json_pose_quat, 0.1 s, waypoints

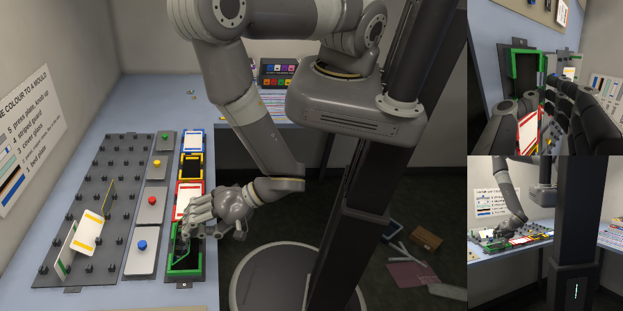R 326 318 90, 73 30 -62, 57 24 79, 0, tips 0 -11 175, 30 9 177, 0 8 178, -30 8 178. Base. Camera 82 784 712, 24 -77 -59, -95 -32 4
{"arm": {"position": [0.326, 0.318, 0.090], "rotation": [0.243, 0.498, 0.749, 0.365], "gripper": 0.000, "thumb": [0.000, -0.011, 0.175], "index": [0.030, 0.009, 0.177], "middle": [0.000, 0.008, 0.178], "ring": [-0.030, 0.008, 0.178]}, "base": [0.000, 0.000, 0.000]}

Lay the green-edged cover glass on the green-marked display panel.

{"arm": {"position": [0.323, 0.319, 0.088], "rotation": [0.242, 0.498, 0.750, 0.363], "thumb": [0.000, -0.003, 0.172], "index": [0.030, 0.007, 0.177], "middle": [0.000, 0.001, 0.175], "ring": [-0.030, 0.004, 0.176]}, "base": [0.001, 0.000, 0.000]}
